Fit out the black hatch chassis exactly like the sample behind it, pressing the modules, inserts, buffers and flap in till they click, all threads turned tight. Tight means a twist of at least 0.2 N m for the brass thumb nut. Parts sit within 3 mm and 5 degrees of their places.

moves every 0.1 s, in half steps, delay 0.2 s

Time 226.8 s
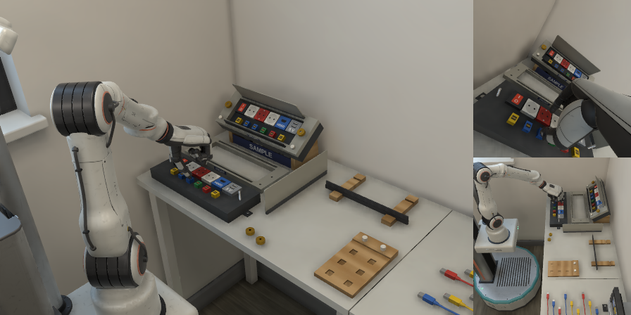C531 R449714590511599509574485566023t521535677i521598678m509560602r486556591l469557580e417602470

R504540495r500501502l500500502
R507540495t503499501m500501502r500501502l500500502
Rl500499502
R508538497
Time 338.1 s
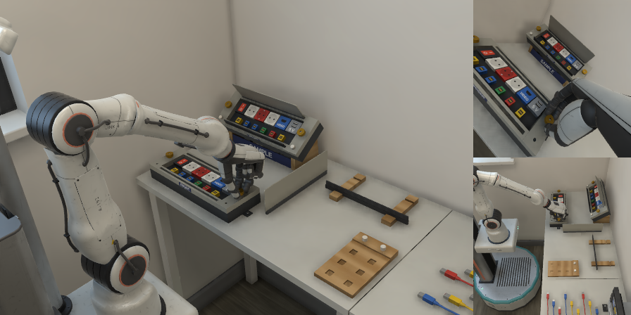C531 R482714558501600501545498589018t518545676i534584678m508585677r485561579l469560572e412601456

R501500498499468502500t500498499i500502499m500502499
R501500498500464503500t501495500i500506500m500506500r500497504l501497503
R501498498502466501500t502496501i499506501m501506501r501496505l500498504
R501498498503480500500t503498502m501504501r500498509l501498508
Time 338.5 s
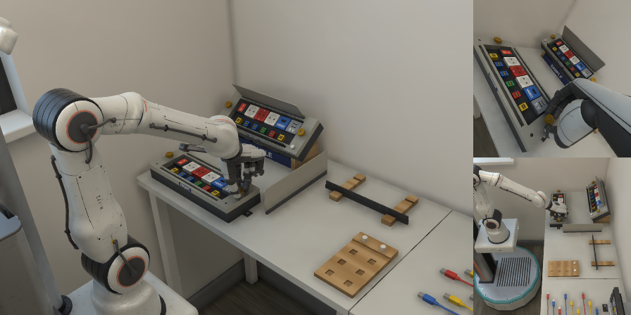C531 R482714558500600501525499597024t518543675i534588677m508588677r485560580l469559573e414601459

R500500500500494500500r500499507l501499505
Rr500500504
Rt502500500r500500503l500500502
R500500497500496500500t502504500i500497500m500497500r500500505l501499504
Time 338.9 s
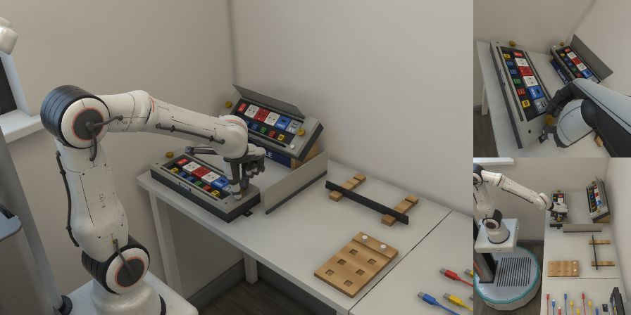C531 R482714558501600501516498599030t520541677i533592678m509592678r486557589l469556580e416601461

R500502497500480500500t502506500i500496500m500495500l501499504
R500502500502470501500i500495500r500500502
R501502498502480501500t500505500i500495500m500495500
R501502498t499500500i500495500m500495500
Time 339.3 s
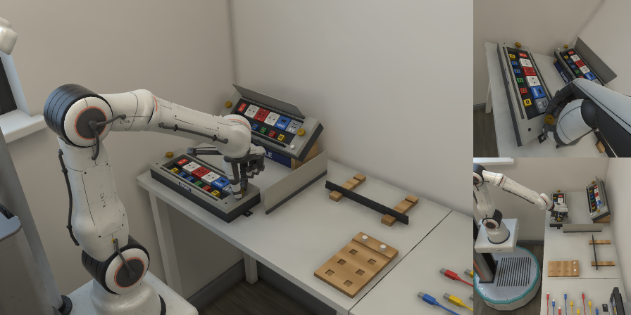C531 R482714558500600502503498600022t522545677i533588678m509588678r486557594l470555584e418601463

Ri500495500m500499500
Rt499510497i500497499m500497498r500500499l500500499
Rt501526492i499491496m500490495r500500496l500501497
Rt503539485i497485493m499484492r500500496l501501496
Rt504540484i497483494m499482492r500500496l501501496
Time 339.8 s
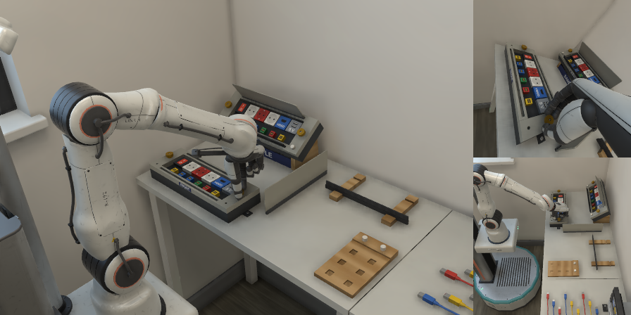C531 R482714558500600502500498600017t522547677i534584678m509585677r486557592l470555583e419601464

R500500500500504500500i497483494r500500496l501501496
R500500500500518500500r500500496
R499500502500532500500r500501496l500501497
R499500502501538498500r500501496l500501497
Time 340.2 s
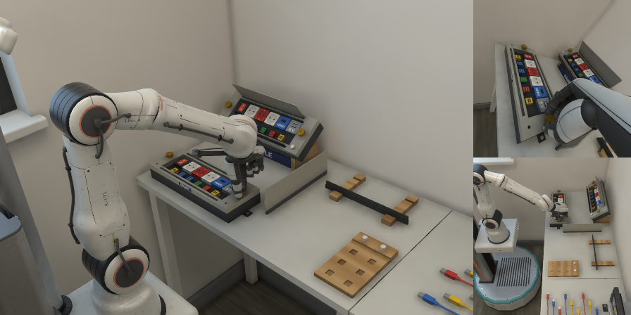C531 R482714557500600501506499600014t522548676i534583678m509585677r486557587l470557578e418601463

R500502500501540498500
R500502500501538498500t506538484r500501496l500501497
R503502500500536497500
R503502500500534497500t510538484m499481491r499501497l500501498
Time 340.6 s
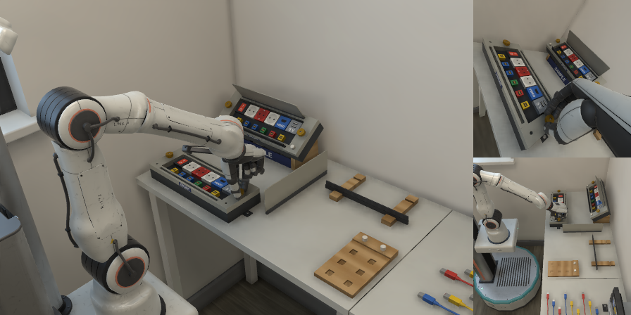C531 R482714558500600502530499595014t518549676i535582677m509585678r486558583l470558575e413601458

R503500500500530500500
R504500501500526500500t513537484m499479490r499502499
R506500500501518498500t515537485
hold
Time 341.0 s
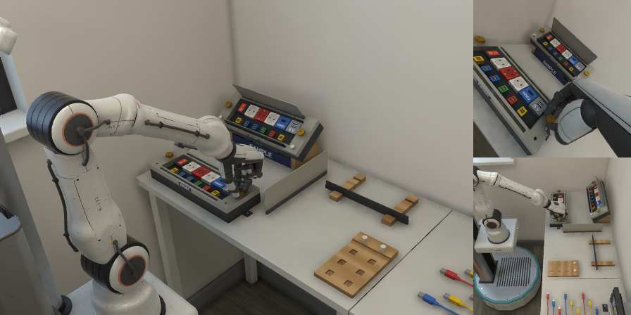C531 R481714558500600501552499586013t515550676i535581677m509587678r486559580l469559573e411602455

R504500498t517538484r500501499
hold
R504500498500500500500t514529490i497489496m498484493
R504500498500492500500t505510498i499496499m499494498
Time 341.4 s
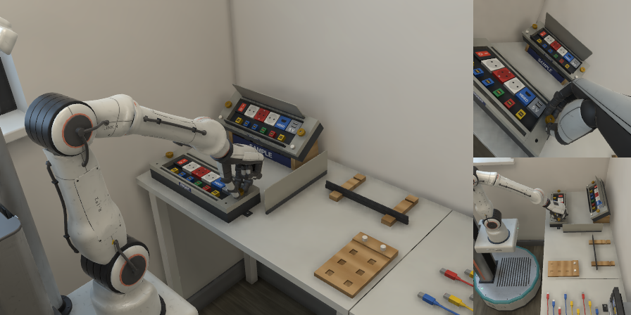C531 R482714558501600501555498583013t515549676i535581677m510587678r486561580l469559572e411602455

R504500498500482500500t499500500i500501500m500501500r500499500
R504502498500478500500t499499500
R504500498500478500500t499499500i500502500m501502500
R503498497500480500500t499499500i500502500m500502500
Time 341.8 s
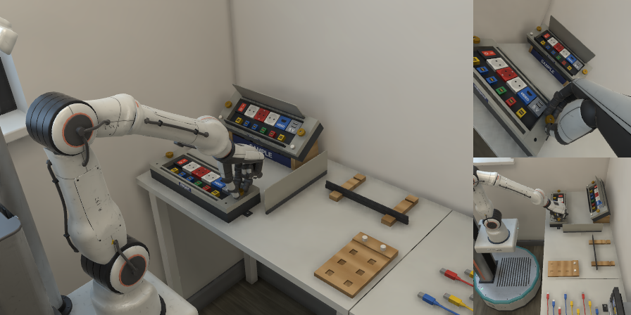C531 R482714558501600501547499588017t516547676i535583677m510588678r486560580l469559572e412601456

R501492498501484498500t500494500i499505500m500506500r500500502l500499502
R503480500503490500500t503493500i499508500r500499502
R501468498502492501500t505495500i499507500m499502500r500498508l501498507
R504464495500494500500t504499500i499503500m499499500r500499506l501498505
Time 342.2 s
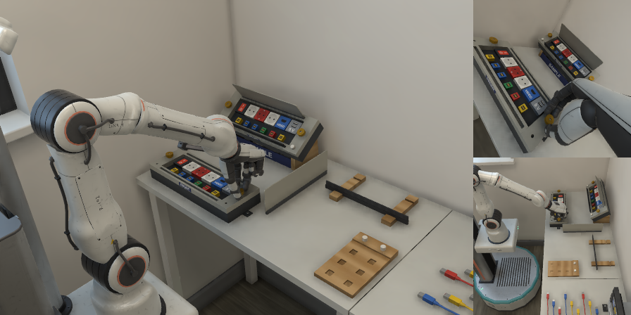C531 R482712558501600502534498594029t516541676i535589678m510593678r486559581l469558574e412601457

R512464492t503501500r500499504l502497505
R534468479r500500503l501498504
R557472465r500500503
R583478450r500500503l500500502
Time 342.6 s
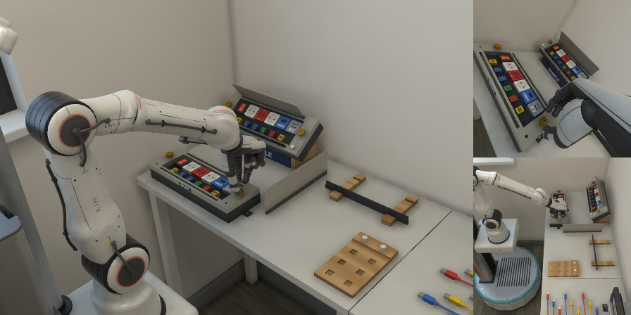C531 R484706557501600502531498595031t521540676i534592678m509592678r486558588l470555580e410602456

R604486439500498500500r500500503l500500502
R614492433r500500503l500501502
R613498434500498500500
R614500433500498500500
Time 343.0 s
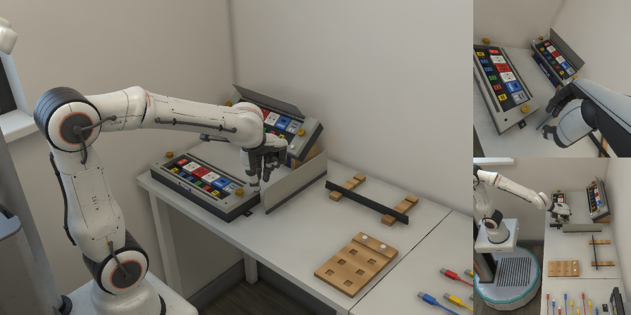C531 R504701545501600503530497595030t521541677i534592677m509592678r486558592l470555584e417601462

R612502433501498498500
R613506431500498497500
R612510433
R610514434498498499500
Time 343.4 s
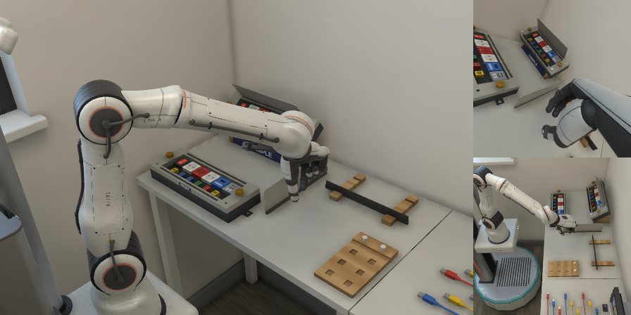C531 R529701531500600504528496596030t521541677i534592677m509592678r486558593l469556584e435603466

R609520436
R595526442500500497500
R575528454
R552528468500500497500
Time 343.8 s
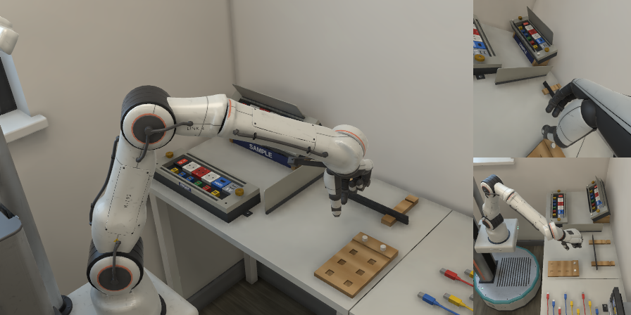C531 R554705517500600504526496596030t521541677i534592677m509592678r486558593l469556584e455610466

R531528482
R515524492
R503518497
R498508499
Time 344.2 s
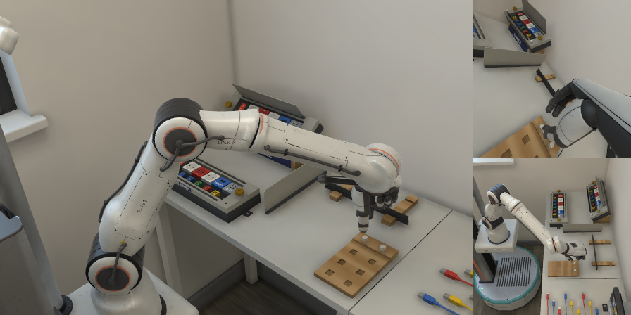C531 R564712511500600505526495596030t521541677i534592677m509592678r486558593l469556585e464615465

R497502500
hold
hold
hold
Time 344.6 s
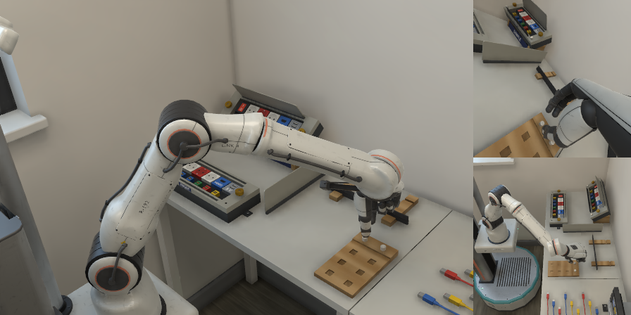C531 R565714510501600505526495596030t521541677i534592677m509592678r486558593l469556584e464615465

hold
R497498500
hold
R497496500
hold
R497498500
hold
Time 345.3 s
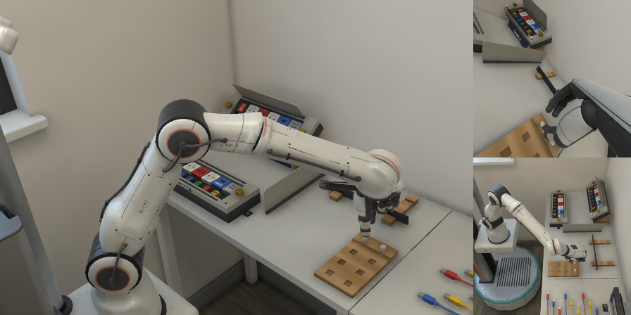C531 R564714511501600505526495596030t521541677i534592677m509592678r486558593l469556584e464615465

R497512500t500505500i500497501m500495500
R498540499
R498554499t500504500i500495500m500494500
R498540499t500504500i500494500m500494500
R498516499t500504500i500494500m500494500
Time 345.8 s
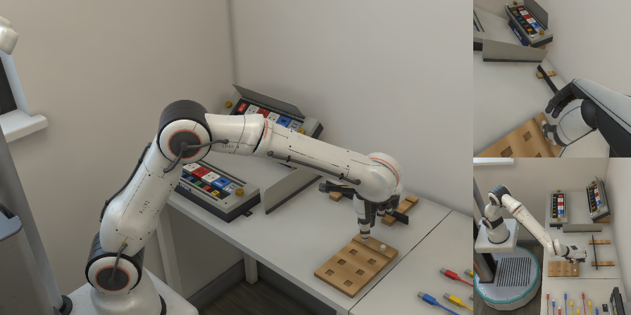C531 R564721511501600504526495596021t521545677i534588678m509587678r486558593l469556584e466616465

Rt500504500i500494500m500494500
Rt500504500i500494500m500494500
R497498500t500504500i500494500m500494500
Rt500499500i500494500m500494500
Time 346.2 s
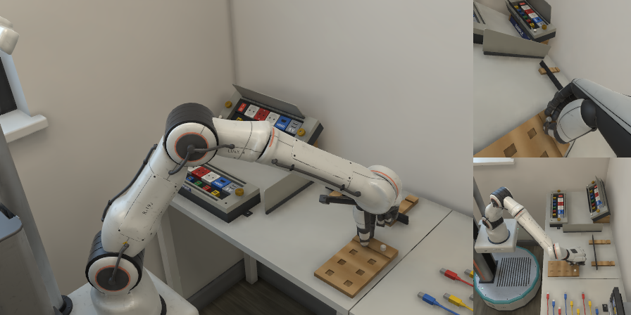C531 R564724511501600505526495596010t521550677i534582678m509580678r486558593l469556584e467617465

Rt500502499i500498499m500499499
Rt500507498i499498498m500499498r500500498l501500498
Rt501509498r500500496l501501496
Rm500498499r500500496
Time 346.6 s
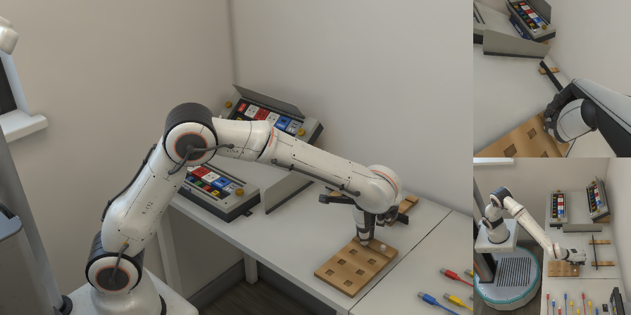C531 R564723511501600505526495596006t521550677i534577678m509576678r486558593l470556584e467617466

Rt500506499i500498500r500500496l501501496
Rr500500496l500501497
R499490502r500501496l500501497
R497474500t500505498r500501496l500501497
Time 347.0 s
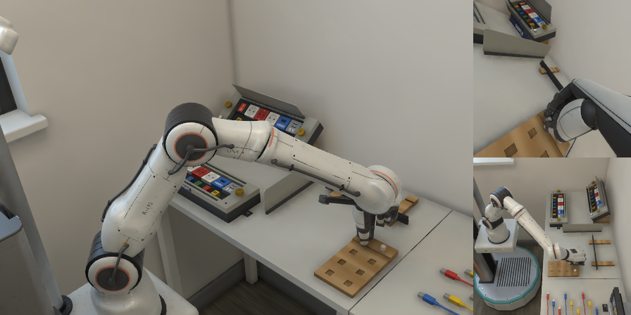C531 R564724510501600505526495596005t522551677i534578678m509577678r486558587l470557579e467617465

R485460505
R461450514
R435450529
R408454542t500505499i499497499r499501499l500500499
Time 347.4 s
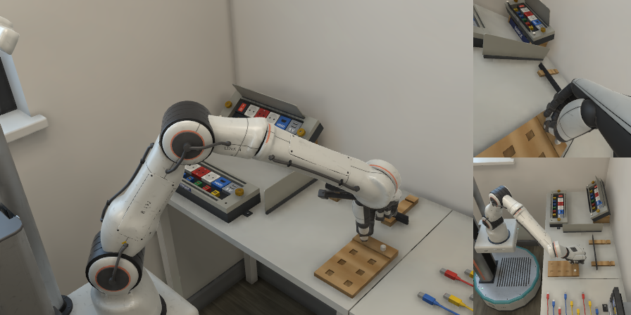C531 R562718512501600505526495596004t522552676i534578678m509577678r486558584l470558576e461613466

R390462550t500506499r499502498
R382468556t501507498i499496498m499497499l500501498
R382476559i499495498m499496499r500501497l500501498
R382482562502498501500t501507498r500501498
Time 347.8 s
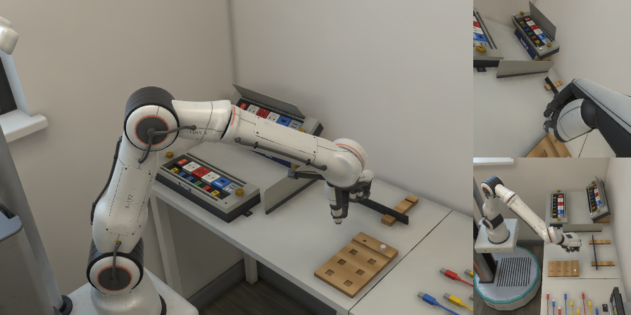C531 R542709521502600504526495596004t521552677i534578678m509577678r486560582l469558575e441605466

R384488560
R385492562
R387494563
R386496567
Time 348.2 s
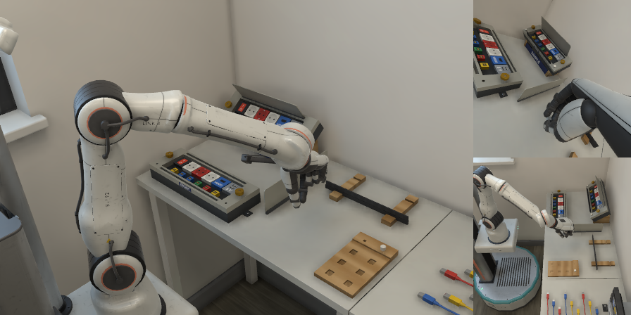C531 R516705534503600505526495596003t522553676i534578678m508575678r486561580l469559573e421601463

R387498569503500503500
R390500569
R391500570
R392498573
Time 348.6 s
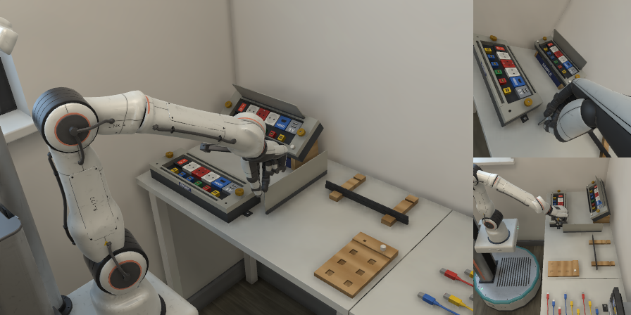C531 R491705549502600505526495596003t522553676i534578678m508575678r486561580l469559573e409602455

R393498574
R395498575
R397498575
R400498575
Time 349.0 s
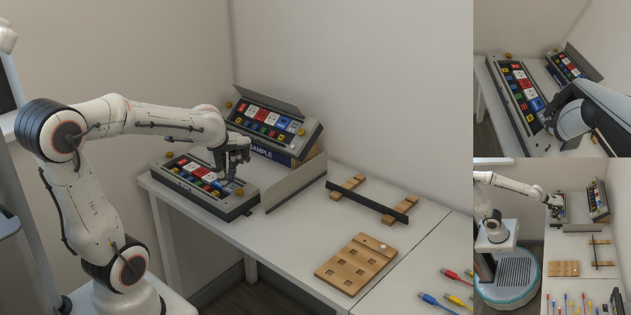C531 R464705566502600504526495596003t522553676i534578678m508575678r486561580l469559573e409602450

R402498576
R405498576504500501500
R406498577
R403498580
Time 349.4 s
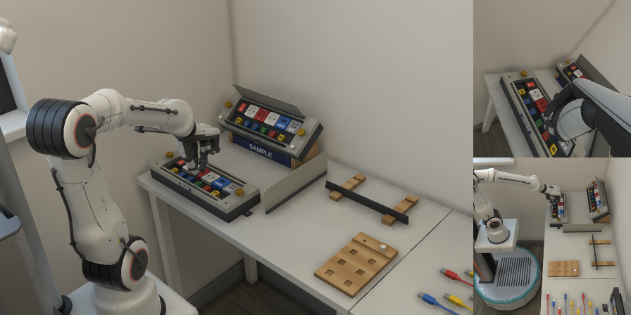C531 R443705583503600505527494596003t522553676i534578678m508575678r486561580l469559573e415602454

R402500585
R414502574
R432504560
R452506546
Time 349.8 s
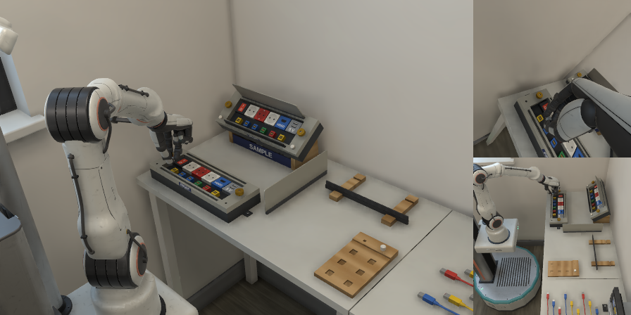C531 R425705598503600505527494596003t522553676i534578678m508575678r486561580l469559573e417601468

R470508532
R483512520
R489512509
R497506503
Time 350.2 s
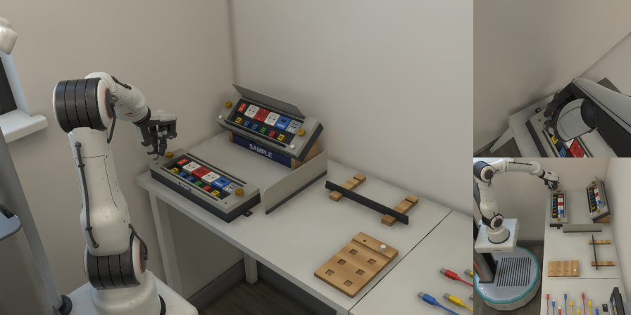C531 R415707607503600506527494596003t522553676i534578678m508575678r486561580l469559573e416602477

R501500498
hold
hold
Rt500507498i498494498m500499499r500501499l500500499
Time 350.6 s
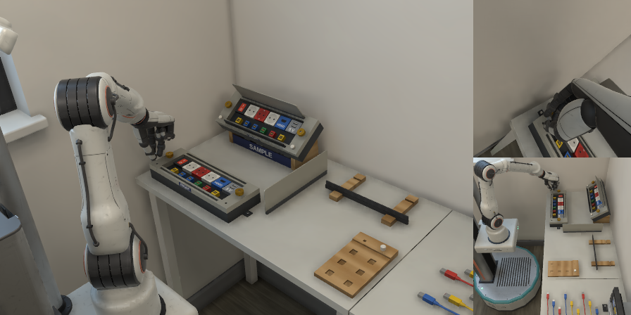C531 R414708608503600506527493596003t522553676i534578678m508575678r486561580l469559573e416603477

hold
hold
hold
R503498497
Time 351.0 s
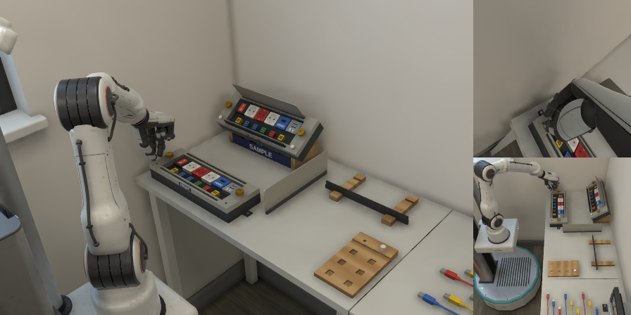C531 R414708608503600506527493596003t521553676i534578678m508575677r486561580l468559572e416603477

hold
R503498497
hold
hold
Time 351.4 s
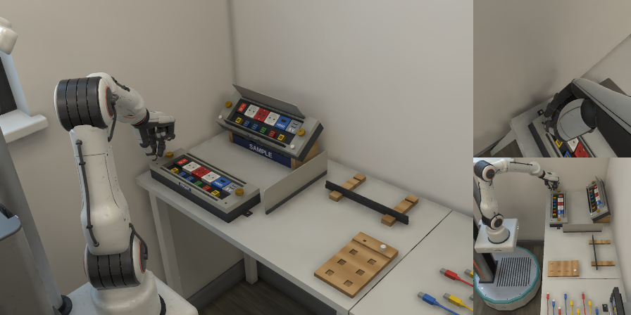C531 R414708608503600506527493596003t521553676i534578678m508575677r486561580l468559572e416603477

hold
R500510500
R500522500
R500522500
R501514498
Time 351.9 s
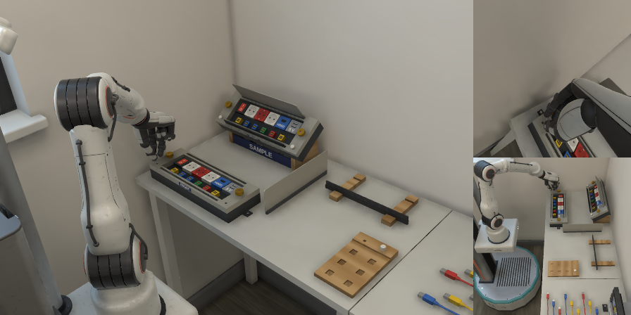C531 R414710608503600506527493596003t521553676i534578678m508575677r486561580l468559572e416603478

R501508498
R501506498
R500504497
R500504497
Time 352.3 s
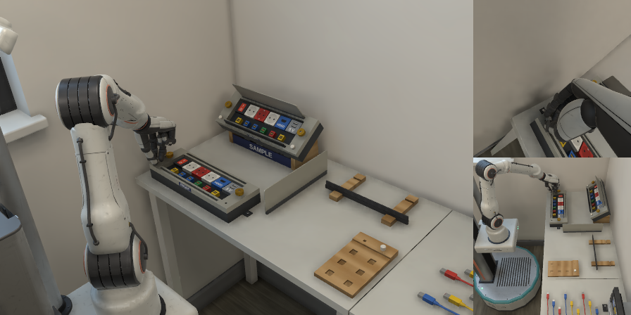C531 R414714608503600506527493596003t521553676i534578678m508575677r486561580l468559572e416603480

hold
hold
Rt501505499i499495499m500499500
Rt500502500i500498500
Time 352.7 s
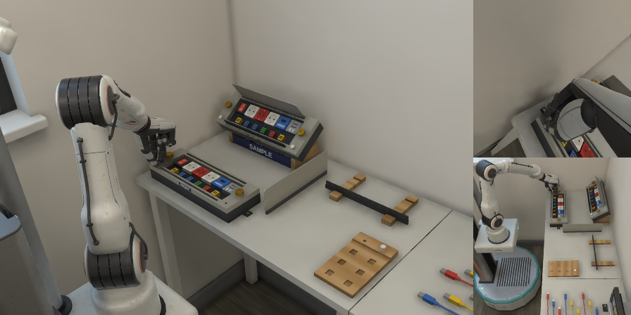C531 R414714608502600506527493596003t521553676i534578678m508575677r486561580l468559572e415603480

Rt500499500i500501500m500501500
Rt500498500
Rt500497500i499502500m500502500
Rt500497500i500502500m500503500
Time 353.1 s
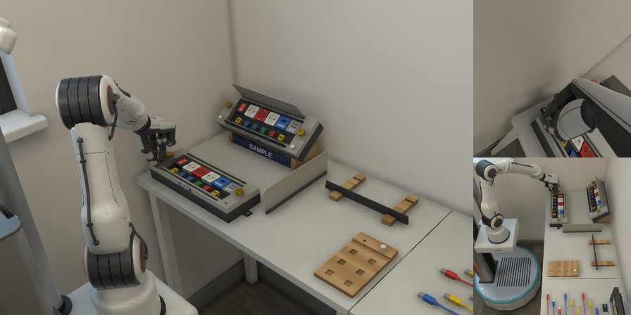C531 R414714608502600506527493596005t521552676i534579679m508576678r486561580l468559572e415603480

Rt500496500i500502499m500503500
Ri500502499
R501500498t500496501i500501500
hold
